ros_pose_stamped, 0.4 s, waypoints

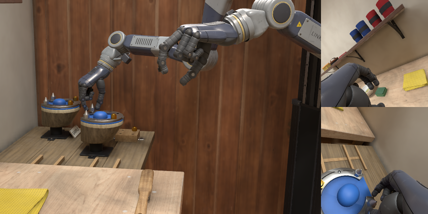R 445 -476 147, 0 -1 -100, 99 12 0, 12, tips 15 28 124, 15 67 125, 6 43 74, -10 40 66, -21 39 60. L 453 169 361, 50 -7 -87, -86 7 -50, 36, tips 15 -21 125, 24 -72 125, 6 -72 125, -10 -40 66, -21 -39 59. Base. Camera 847 976 501, -40 -89 -23, -91 41 2
right_pose: {position: {x: 0.4445, y: -0.4757, z: 0.1467}, orientation: {x: 0.662, y: 0.750, z: -0.003, w: 0.002}}
right_gripper: {position: 0.0122}
right_thumb: {thumb_x: 0.0147, thumb_y: 0.0277, thumb_z: 0.1241}
right_index: {index_x: 0.0153, index_y: 0.0667, index_z: 0.1251}
right_middle: {middle_x: 0.0061, middle_y: 0.0431, middle_z: 0.0740}
right_ring: {ring_x: -0.0095, ring_y: 0.0400, ring_z: 0.0661}
right_little: {little_x: -0.0209, little_y: 0.0387, little_z: 0.0600}
left_pose: {position: {x: 0.4527, y: 0.1687, z: 0.3607}, orientation: {x: -0.652, y: 0.712, z: -0.202, w: 0.163}}
left_gripper: {position: 0.0359}
left_thumb: {thumb_x: 0.0152, thumb_y: -0.0212, thumb_z: 0.1247}
left_index: {index_x: 0.0235, index_y: -0.0723, index_z: 0.1253}
left_middle: {middle_x: 0.0059, middle_y: -0.0720, middle_z: 0.1251}
left_ring: {ring_x: -0.0097, ring_y: -0.0403, ring_z: 0.0662}
left_little: {little_x: -0.0215, little_y: -0.0389, little_z: 0.0595}
base: {forward: 0.0000, left: 0.0000, turn_left: 0.000}

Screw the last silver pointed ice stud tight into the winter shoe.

right_pose: {position: {x: 0.4443, y: -0.4776, z: 0.1463}, orientation: {x: 0.302, y: 0.953, z: -0.002, w: 0.003}}
right_gripper: {position: 0.0120}
right_thumb: {thumb_x: 0.0147, thumb_y: 0.0279, thumb_z: 0.1241}
right_index: {index_x: 0.0147, index_y: 0.0662, index_z: 0.1251}
right_middle: {middle_x: 0.0061, middle_y: 0.0432, middle_z: 0.0738}
right_ring: {ring_x: -0.0096, ring_y: 0.0399, ring_z: 0.0654}
right_little: {little_x: -0.0206, little_y: 0.0386, little_z: 0.0601}
left_pose: {position: {x: 0.4529, y: 0.1683, z: 0.3607}, orientation: {x: -0.653, y: 0.712, z: -0.202, w: 0.163}}
left_gripper: {position: 0.0356}
left_thumb: {thumb_x: 0.0153, thumb_y: -0.0212, thumb_z: 0.1248}
left_index: {index_x: 0.0236, index_y: -0.0722, index_z: 0.1253}
left_middle: {middle_x: 0.0059, middle_y: -0.0719, middle_z: 0.1252}
left_ring: {ring_x: -0.0098, ring_y: -0.0405, ring_z: 0.0655}
left_little: {little_x: -0.0213, little_y: -0.0388, little_z: 0.0595}
base: {forward: 0.0000, left: -0.0002, turn_left: 0.000}
